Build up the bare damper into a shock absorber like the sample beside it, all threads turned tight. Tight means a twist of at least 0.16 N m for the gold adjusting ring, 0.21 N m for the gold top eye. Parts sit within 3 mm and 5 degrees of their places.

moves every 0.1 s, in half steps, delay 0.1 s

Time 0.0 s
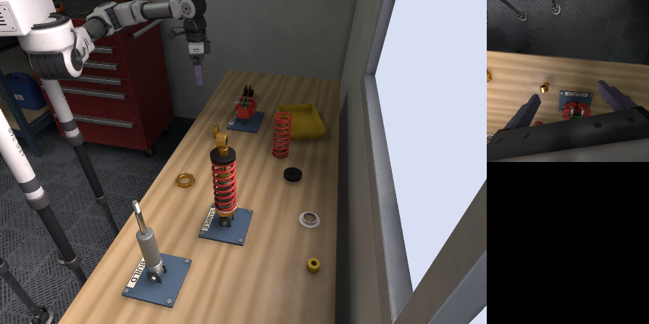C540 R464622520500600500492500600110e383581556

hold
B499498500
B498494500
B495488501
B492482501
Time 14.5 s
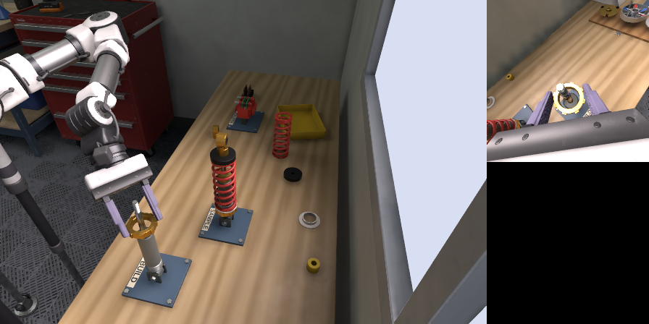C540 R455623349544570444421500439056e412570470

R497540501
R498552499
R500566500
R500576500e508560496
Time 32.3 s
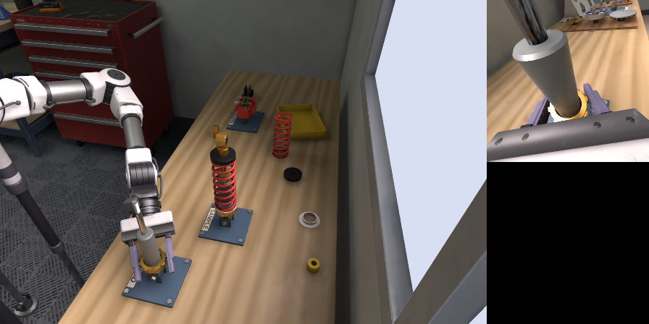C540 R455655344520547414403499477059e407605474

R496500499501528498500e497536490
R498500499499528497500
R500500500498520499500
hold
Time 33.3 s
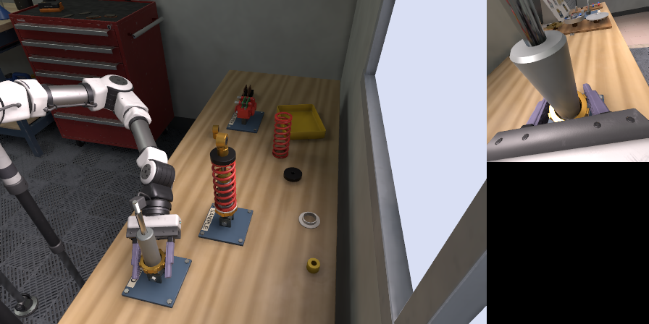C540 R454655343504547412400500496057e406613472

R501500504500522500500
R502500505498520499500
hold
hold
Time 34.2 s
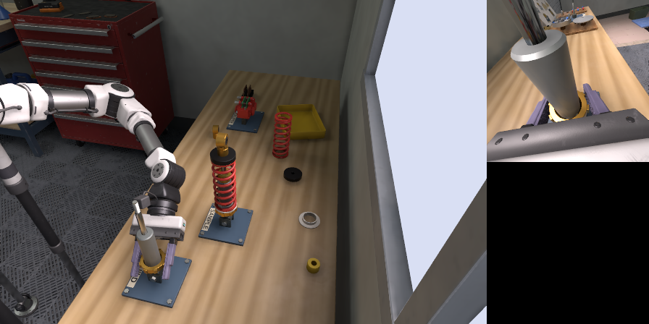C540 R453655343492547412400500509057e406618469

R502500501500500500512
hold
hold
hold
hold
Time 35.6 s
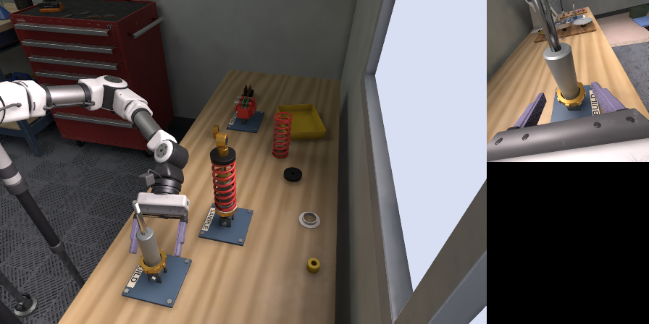C540 R454647354493548412400500508087e401614474

R496388492504490499500
R493378478504488499500
R493374472504488499494
R496376469504488501500
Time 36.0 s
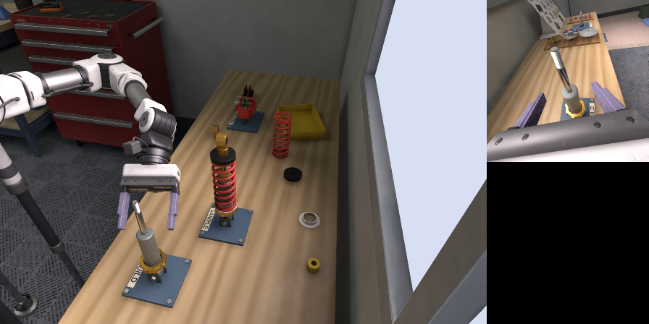C540 R454624352500551414400500500087e403598478

R504384472504488501500
R522400480504486499500
R544422490504486499500
R571446503506484500500
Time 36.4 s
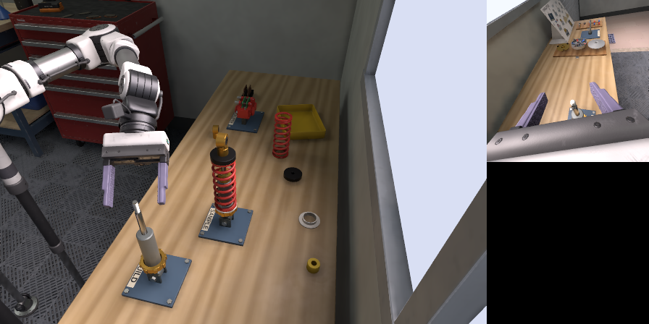C540 R456601347507554416400500491081e407577476

R594468511506482500500
R614488520508482501500
R629502526508482503500
R636508530508480503500e540488459
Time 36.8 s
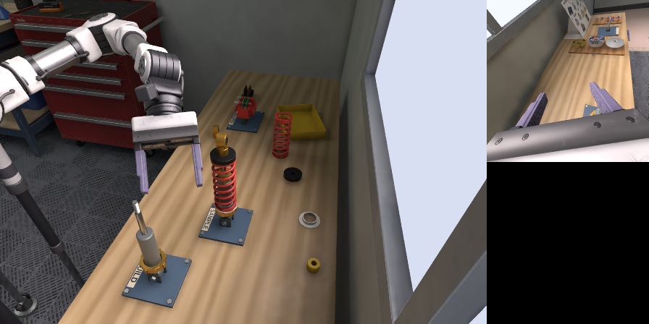C540 R475595350516558420402500480081e412569471

R636510530508480501500
R634510530509480499500
R634510530510480502500
R631514533509480503500
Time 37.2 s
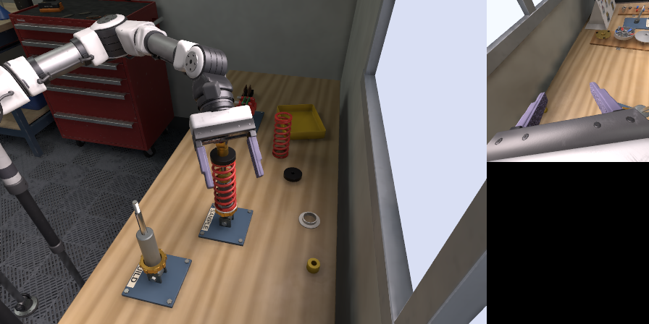C540 R502597356526562426406500467081e420568462

R623522536508482501500
R608538542506484500500
R592554546506486500500
R572574554506488502500
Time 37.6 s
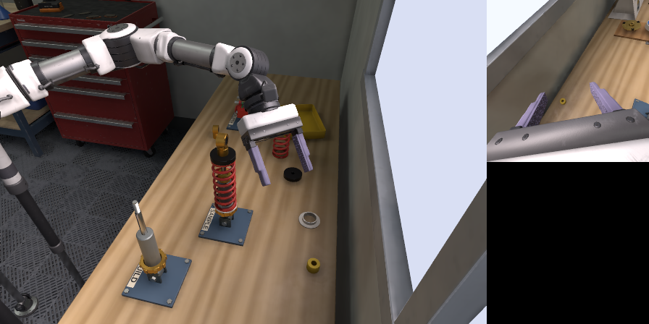C540 R526602363532566432410499456081e429570451

R555592558504490501500
R543606564504492501500
R534612565504492499500
R531614567
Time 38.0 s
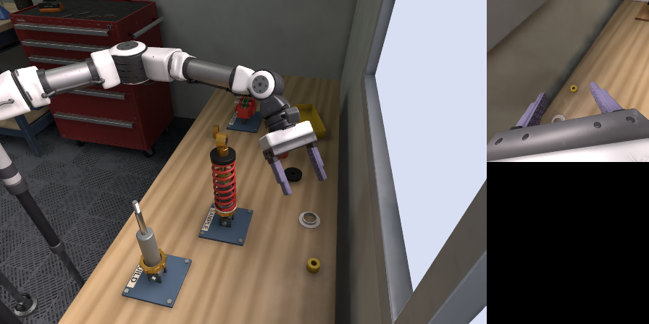C540 R537621375535569437413499451081e432580448

R532612565502494501500
R531610562502494501500
R528600557504494501500
R524584551502494501500
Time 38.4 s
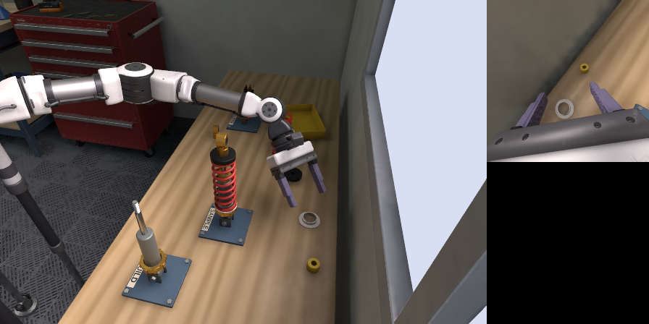C540 R543644388538570439415500447081e433593446

R518566538502496501500
R511546528502496501500
R507526515
R504510508
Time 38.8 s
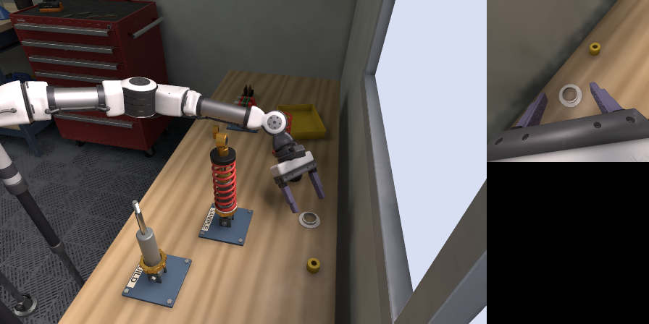C540 R546656395539571441416500445081e434601442

hold
R502500501
hold
hold
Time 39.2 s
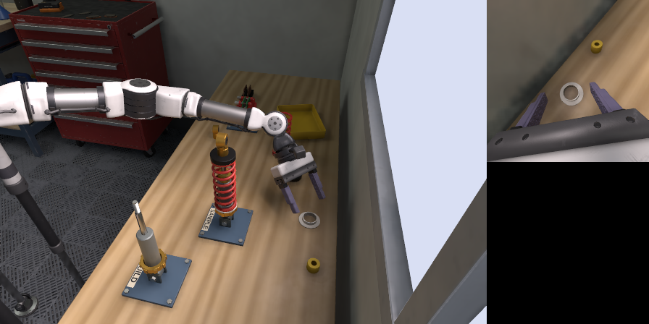C540 R546657396539571441417500445081e434601441

hold
R501506496500500500476
R505512491
R508524484
R509532480
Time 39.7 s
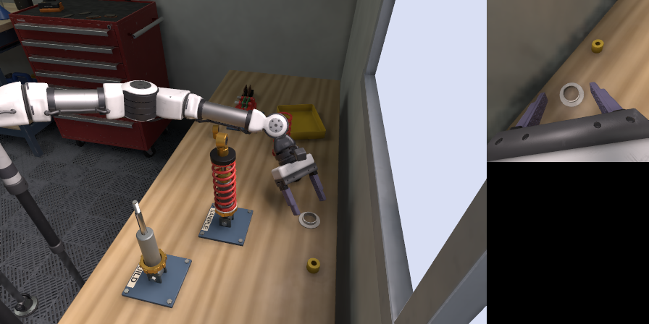C540 R547658395539571441417500445080e435602439

R508536484
R506530489
R504520495
R501512498
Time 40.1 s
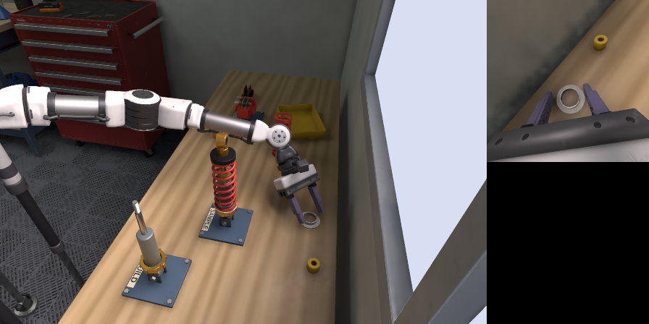C540 R548665392539571441417500445057e437605433

hold
hold
hold
R502500501500500500460
R502500501500500500460
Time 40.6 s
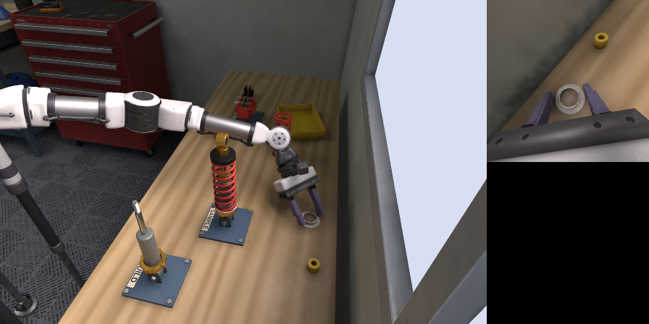C540 R548666392539571441417500445057e437606432

R500500500500500500460
hold
R500500500500500500460
R500500500500500500490
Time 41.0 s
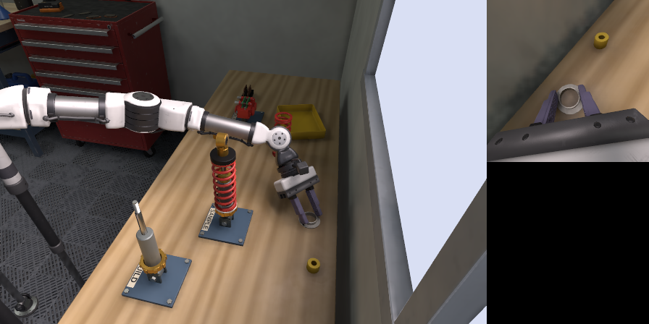C540 R548666392539571441417500445038e437606432

R501500498500500500490
R500500500500500500490
hold
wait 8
R500492500
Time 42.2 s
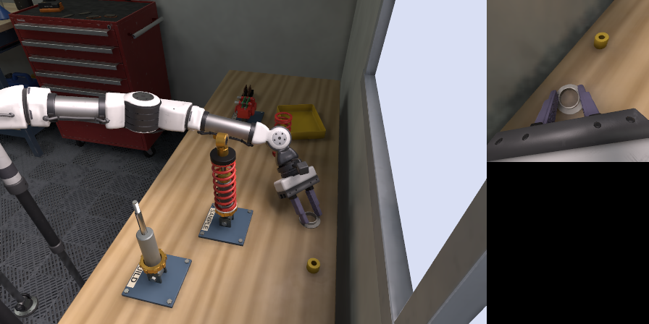C540 R548666392539571441417500445038e437606431

R498482499
R495464496500502500500
R489448494500504500500
R483424489500506500500
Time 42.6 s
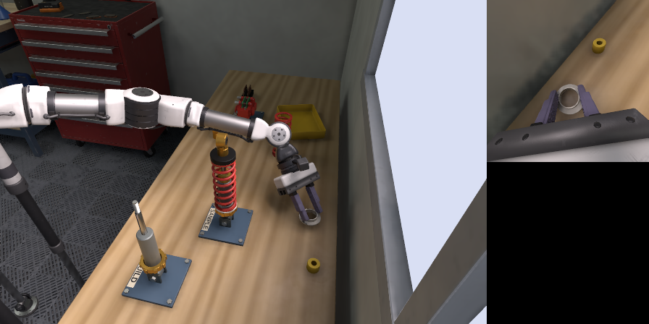C540 R548661391538571441416500445038e437604434

R476408485500508500500
R471394481500510500500e485434546
R465390479500510500500e487432542
R464386476499512502500
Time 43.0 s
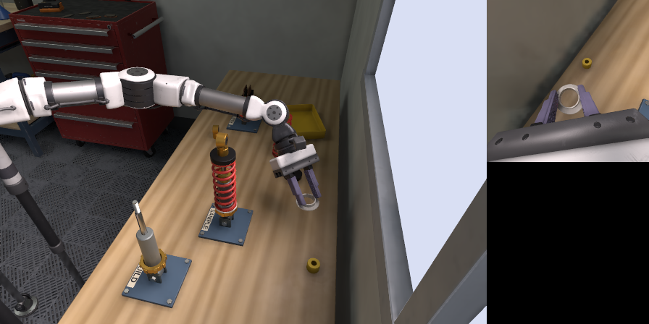C540 R543642388536571439413501450038e434595443

R464384476499512502500
R465384474500512500500
R464386476500512500500
R458390474497512501500
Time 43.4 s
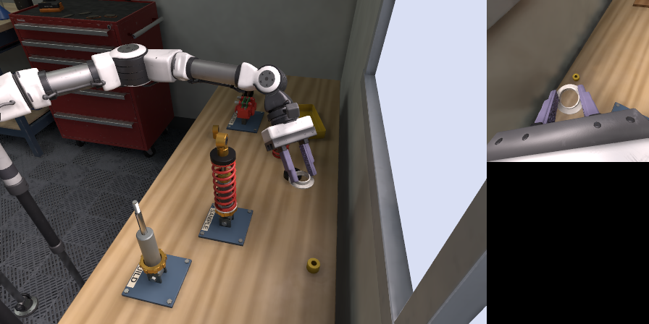C540 R536619383531571437410501457038e432582448

R451398476497514501500
R439412474500516500500
R426428471500516500500
R411448470500516500500
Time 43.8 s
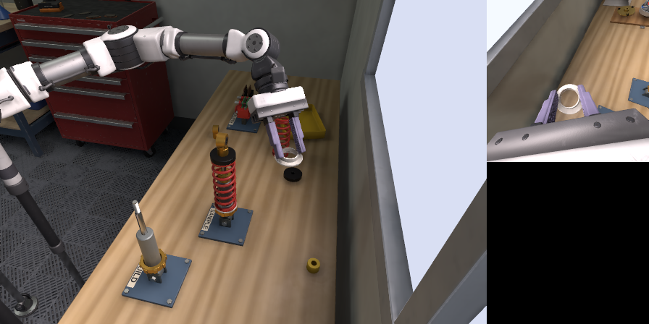C540 R525599378524571434406501466038e429571451

R399466467499516502500
R390482462499512502500e454476549
R385494458499510502500e453476547
R382504455e452478544
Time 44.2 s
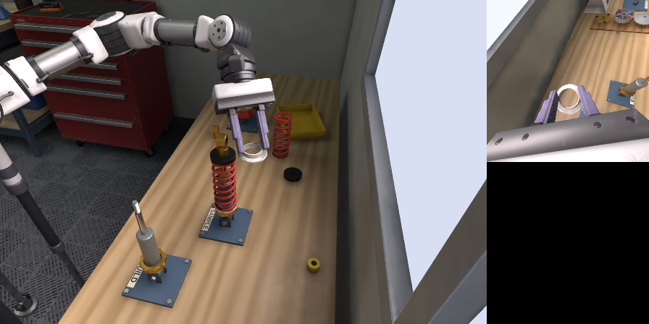C540 R504592371518571432403501475038e421566460

R382514455499504502500e454482539
R383516453e456476533
R384516451e461474524
R386516452e463468519
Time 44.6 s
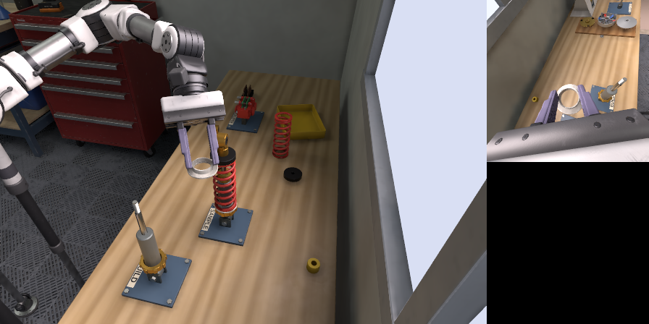C540 R481594362517571432403500477038e411561468

R391516454497502501500e465466513
R406512461e472468507
R424510470e483486505
R446508478e494502506
